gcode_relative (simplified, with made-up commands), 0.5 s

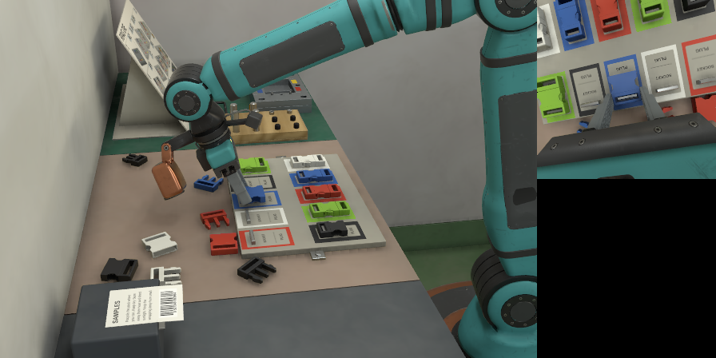R 572 -178 34, -39 4 -92, 8 100 1, 46. Camera 756 857 614, -20 -86 -47, -97 23 -1

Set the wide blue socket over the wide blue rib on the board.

G91 G1 X0.4 Y-0.3 Z-2.1 A0.0 B0.0 C0.0 S61.5
